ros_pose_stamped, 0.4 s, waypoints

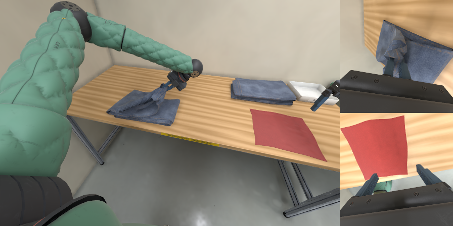R 748 -460 983, -1 0 -100, 10 -100 0, 105. L 754 283 928, -7 74 -67, 6 -67 -74, 13. Base. Head 20 42. Camera 142 26 1336, 69 26 -67, 34 -94 -1
right_pose: {position: {x: 0.7477, y: -0.4604, z: 0.9825}, orientation: {x: 0.999, y: 0.050, z: -0.003, w: 0.002}}
right_gripper: {position: 0.1049}
left_pose: {position: {x: 0.7539, y: 0.2828, z: 0.9276}, orientation: {x: -0.913, y: -0.040, z: 0.022, w: 0.406}}
left_gripper: {position: 0.0132}
base: {forward: 0.0000, left: 0.0000, turn_left: 0.000}
head: {pan: 0.351, tilt: 0.732}

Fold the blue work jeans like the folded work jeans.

right_pose: {position: {x: 0.7476, y: -0.4604, z: 0.9827}, orientation: {x: 0.999, y: 0.050, z: -0.003, w: 0.002}}
left_pose: {position: {x: 0.7560, y: 0.2628, z: 0.9118}, orientation: {x: -0.908, y: -0.042, z: 0.020, w: 0.417}}
left_gripper: {position: 0.0095}
